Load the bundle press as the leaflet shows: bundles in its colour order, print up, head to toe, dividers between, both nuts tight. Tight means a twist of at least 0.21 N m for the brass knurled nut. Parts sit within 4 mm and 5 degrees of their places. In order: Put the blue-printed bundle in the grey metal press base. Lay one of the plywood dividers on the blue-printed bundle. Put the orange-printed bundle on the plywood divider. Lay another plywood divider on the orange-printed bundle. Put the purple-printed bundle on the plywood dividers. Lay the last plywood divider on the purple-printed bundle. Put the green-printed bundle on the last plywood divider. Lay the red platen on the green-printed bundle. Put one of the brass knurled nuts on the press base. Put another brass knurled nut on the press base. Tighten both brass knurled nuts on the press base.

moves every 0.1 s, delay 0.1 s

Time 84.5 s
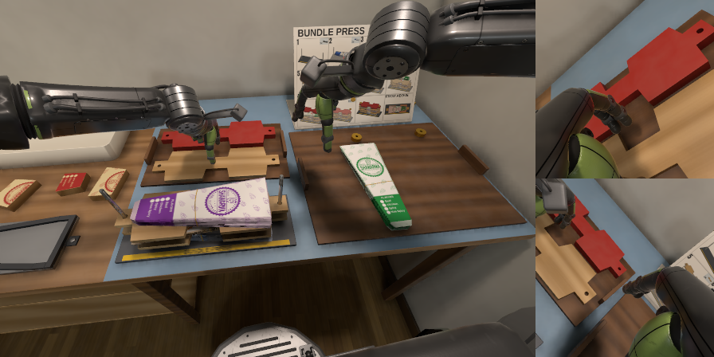C549 R526576345498600499464500593096t515488623i523602625m506606625r490541566l479539559e605516291 L465608363500600500508500400058t515490625i524416626m506417625r490460566l479461559e411533290 E490549

R532514502499537499500e501505502 L499501499
R533514502500537498500e500507505
R534514502499538498500e498509508
R533514502499538499500e495505508
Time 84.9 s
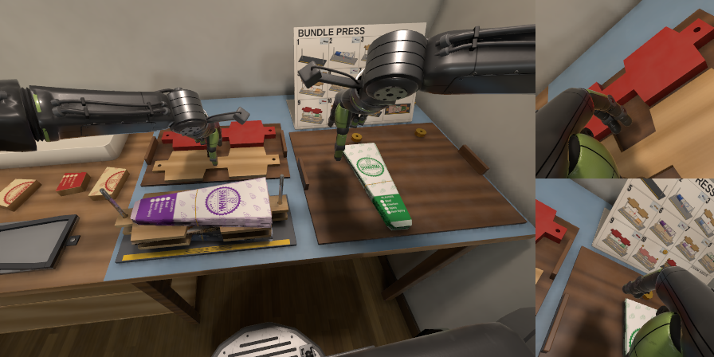C549 R542582347498600500526500597096t515488623i523602625m506606625r490541566l479539559e607520292 L466609364500600500508500400058t515490625i524416626m506417625r490460566l479461559e412535291 E490549

R533514502499537499500e493502508
R533514502499537498500
R533514502498537498500
R533514502498537499500
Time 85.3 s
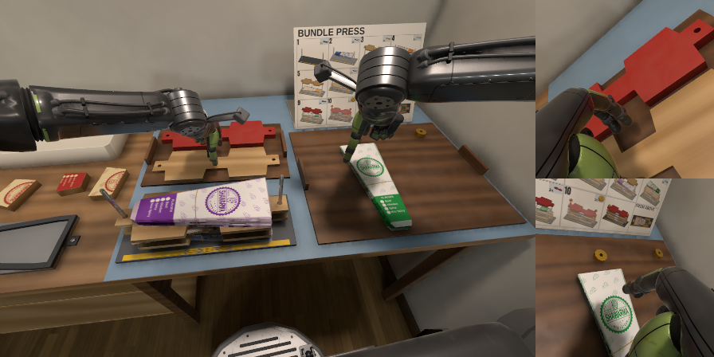C549 R555588348499600501568500573096t515488623i523602625m506606625r490541566l479539559e606521294 L466609364500600500508500400058t515490625i524416626m506417625r490460566l479461559e412535291 E490549

R532514502499537499500e493505509
R532516502499536499500e493506509
R527518502500531499500e496509508
R518519500500521499500e496510508
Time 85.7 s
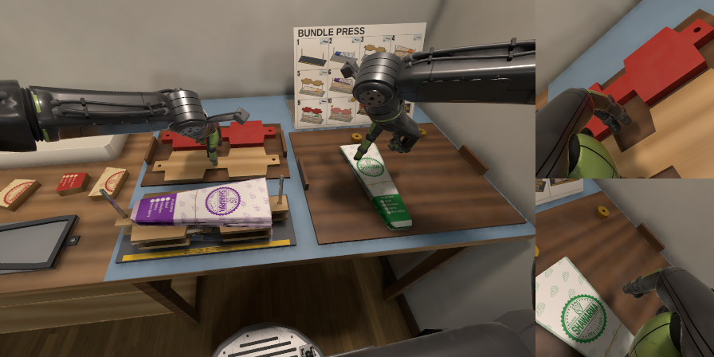C549 R571596350500600500598500522096t515488623i523602625m506606625r490541566l479539559e604525298 L466610364500600500508500400058t515490625i524416626m506417625r490460566l479461559e412535291 E490549

R509515499500511499500
R503507499500504500500
R500501499500501500500
hold
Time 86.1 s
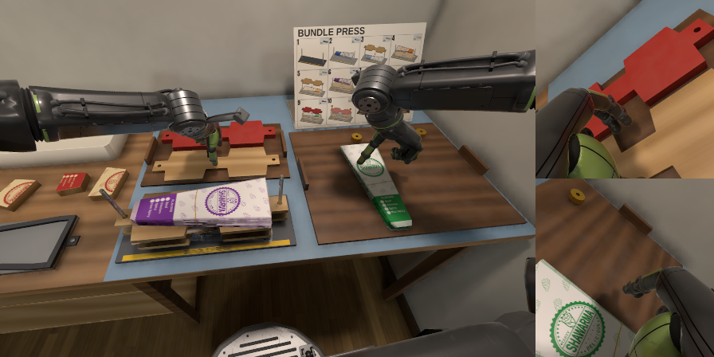C549 R574601350500600500599500512096t515488623i523602625m506606625r490541566l479539559e603527299 L466610363500600500508500400058t515490625i524416626m506417625r490460566l479461559e412535291 E490549

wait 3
R498498499 L498499499
R497498499
hold
hold
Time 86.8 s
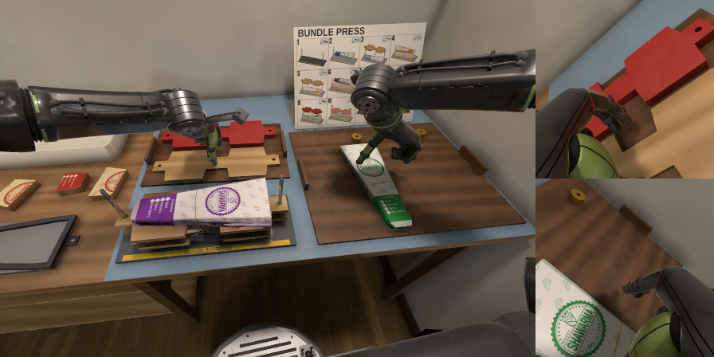C549 R573601350500600500599500512096t515488623i523602625m506606625r490541566l479539559e603527300 L466610364500600500508500400058t515490625i524416626m506417625r490460566l479461559e412535291 E490549

L499499499
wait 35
L499506499
L498513499500501500500
L498517499
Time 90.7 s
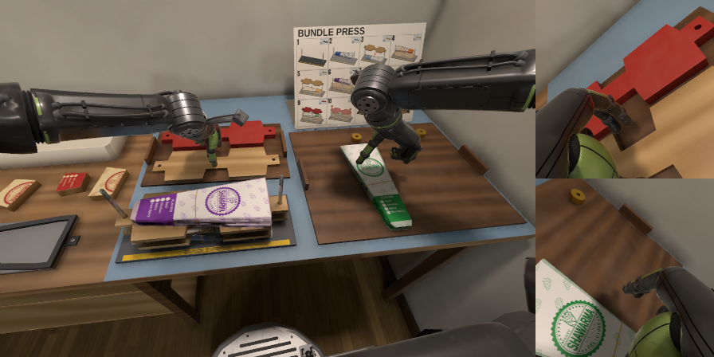C549 R573601350500600500599500512096t515488623i523602625m506606625r490541566l479539559e603527300 L465612364500600500508500400058t515490625i524416626m506417625r490460566l479461559e412535291 E490549

L498518499
L499515499
L499510499
L500504499
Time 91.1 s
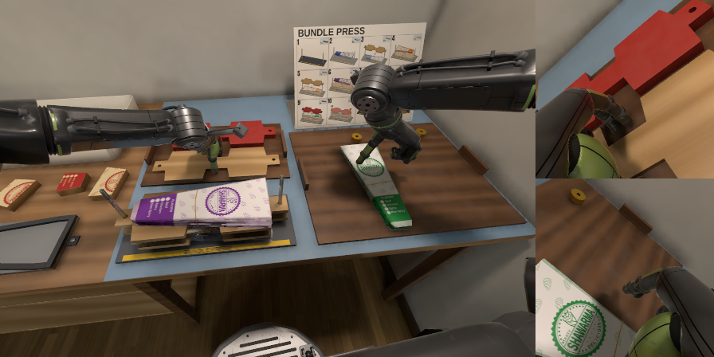C549 R573601350500600500599500512096t515488623i523602625m506606625r490541566l479539559e603527300 L465619364500600500507500400058t515490625i524416626m506417625r490460566l479461559e412540292 E490549

hold
hold
hold
L499502498t500499500
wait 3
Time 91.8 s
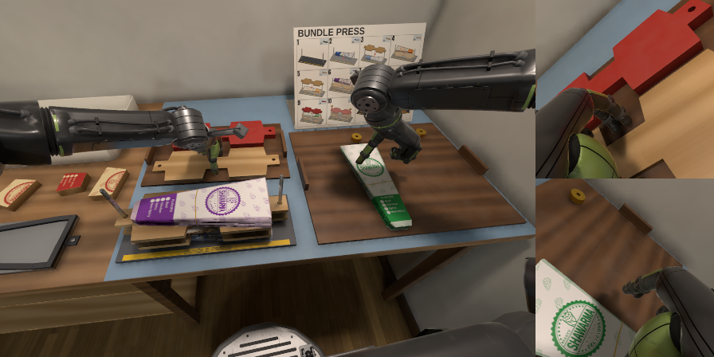C549 R573601350500600500599500512096t515488623i523602625m506606625r490541566l479539559e603527300 L465619364500600500507500400058t515490624i524416626m506416625r490460566l479461559e412541292 E490549

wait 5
Lt500495500i499504500m500505500
hold
Li500504500m500505500
Li500505500m500505500
Lm500505500
